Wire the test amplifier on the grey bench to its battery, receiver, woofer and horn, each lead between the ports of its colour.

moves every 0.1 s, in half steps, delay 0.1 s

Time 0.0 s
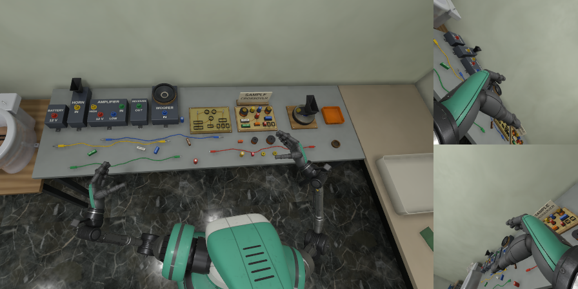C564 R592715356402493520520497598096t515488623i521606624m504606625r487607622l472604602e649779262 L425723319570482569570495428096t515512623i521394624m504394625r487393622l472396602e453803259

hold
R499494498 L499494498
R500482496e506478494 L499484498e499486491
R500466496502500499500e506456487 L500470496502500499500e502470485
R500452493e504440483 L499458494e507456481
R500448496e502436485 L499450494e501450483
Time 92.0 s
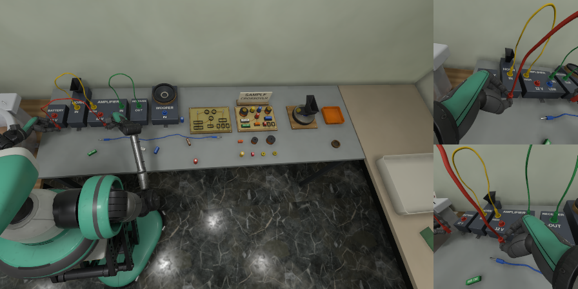C564 R387768402426567491489501599000t514537624i516557625m507545563r490543556l478542551e451763306 L326768395570567524533500406001t516465624i516443626m506455563r490457556l479459551e263725284

R443504568497500499500t501510497i501490496e483474576 L437504565497484499500
R448502565t502512496i502489496e486470572 L441504560500486500500t500491497i501509497
R456504558497502499500t502514495i502488495e492468566 L448504556500488500500t500492498i501508498
R466504552t502515495i502486495e489470554 L460504550500492500500t500492497i501509497
R477508547t502516494i503485494e492472547 L472508546498494501500
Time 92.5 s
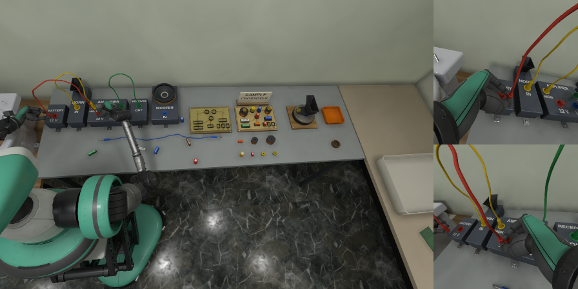C564 R375769417427567489489504599000t514537624i516556625m507545563r490543556l478542551e448757321 L313769410568567531543498410001t515465624i516443626m506455563r490457556l479459551e265727291

R486510539m499501499e497476537 L485510537t502490497i502511496l500499500
R496510531t502516494i503484493e499482529 L493510530500498500500t501492498i501507498
R499506517t502513496i502486495 L498506515
Rt502508498i501492497
Rt502507498i500493498
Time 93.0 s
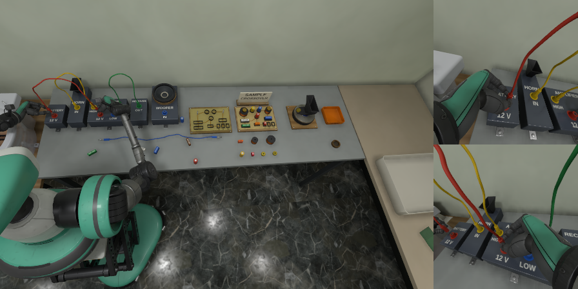C564 R372772425427567489489504599000t513537624i517556625m506546562r490543556l478542551e447751329 L310771417567567532544498410001t515465624i516443626m506455563r490457556l478458551e269730297

Rm500499501
L500500500
hold
hold
hold
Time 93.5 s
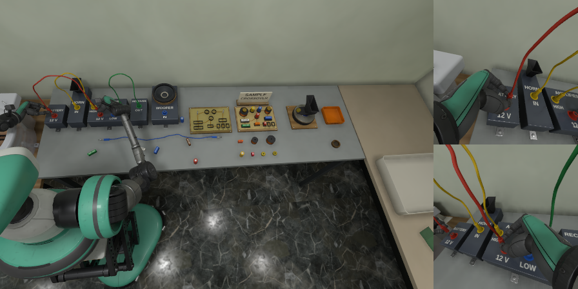C564 R372771424427567489489504599000t514537624i516557625m506544563r490543556l478542551e447751329 L310772417567567532544498410001t515465624i516443626m506455563r490457556l478458551e269730297

hold
hold
hold
hold
hold
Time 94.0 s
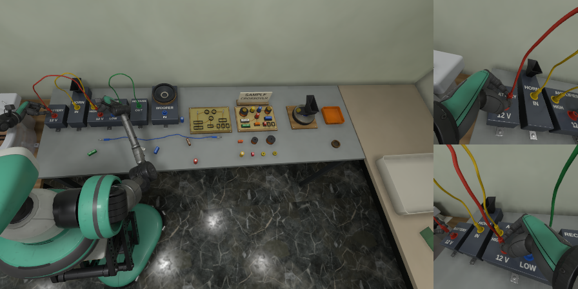C564 R372771424427567489489504599000t514537624i516557625m506544563r490543556l478542551e447751329 L310771417567567532544498410001t515465624i516443626m506455563r490457556l478458551e269730297

R500504500 L498504501
R500510500 L496510500
R500512500 L497512502
R500512500 L498512501
R500512500 L500510500
R500512500499500498500 L499510498
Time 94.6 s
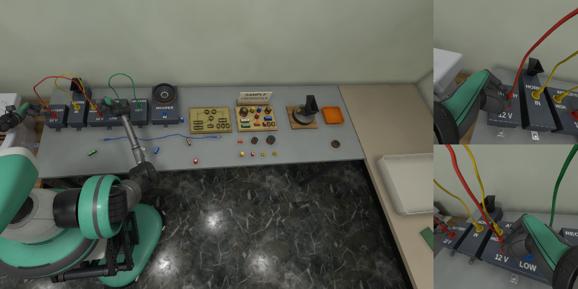C564 R372774425427567489489504599000t514537624i516557625m506544563r490543556l478542551e446752329 L310774418567567532544498410001t515465624i516443626m506455563r490457556l478458551e269731298

R499510498501500494500 L502510499500500504500
R499508498502500492500 L502508499501500509500
R499508498503500489500 L502508499500500512500
R498506501502500487500 L502506499500500512500t500492498i502509497
Rt501510497i502490496 Lt500491497i502511496
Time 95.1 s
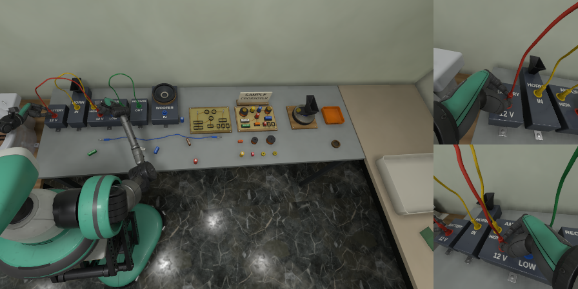C564 R372776424431572490490503599000t515537624i516557625m506544563r490543556l478542551e446751329 L310776417563571532544501410001t515465624i516443626m506455563r490457556l478458551e270731298

Rt500511496i502488495 Lt500489496i502513495
Rt500513496i502487495 L500506500498500501500t500487496i502514495
Rt500515495i502486495 Lt500485495i502515494
Rt501517494i503485494 Lt500483494i503516493
Rm500501499
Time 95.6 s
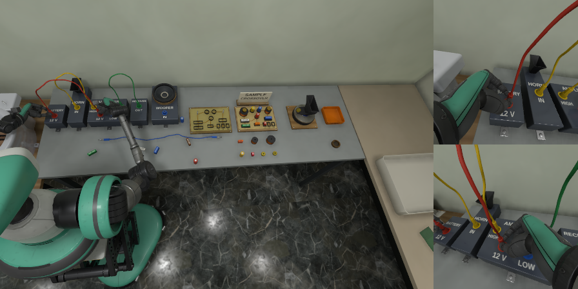C564 R372776425433573491490503599000t515537624i516556625m506544563r490543556l478542551e446751330 L310776417562572532544502410000t515464624i516444625m506455563r490457556l478458551e270732298

Rt500516494i503484493
hold
hold
R500504500
hold
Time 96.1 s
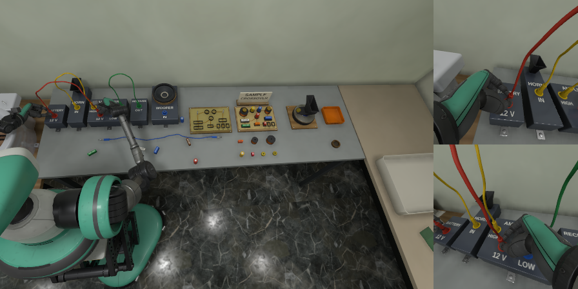C564 R372776425433573490490503599000t515538624i517555625m506545562r490543556l478542551e446751330 L310776417562572532544502410000t515464624i517445625m506455563r490457556l478458551e270732298

hold
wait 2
Rt500509497i501491497 Lt501491497i501509497
Rt500501500i500499500 L500502500t500499500i500501500
Rt500499500i500501500 Lt500501500i500499500
R498502501t500499500i500501500 L501502502t500501500i500499500
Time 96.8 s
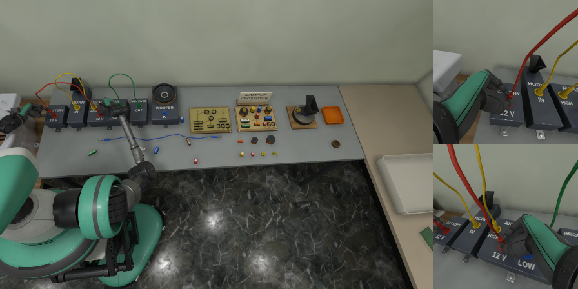C564 R372776424433573490490503599000t515536625i517557625m506545562r490543556l478542551e446751330 L310776417561572532544502410002t515466624i517443626m506455563r490457556l478458551e270732298

R497498499501500497500t500498500i500502500 L501498502498500504500t500502500i500498500
R494488499503500493500t500498500i500503500 L504490502495500508500t500502500i500498500
R493478500505498490500t500494500i499506500m500500502r500498502l500499501 L505480504492500510500t500504500i500496500
R493472500506498487500i499506500m500497505r501497504l501498504 L507474503491500512500
R494476499506500487500i499503500m500498508r500498506l501497505 L505478504491498512500i500498500
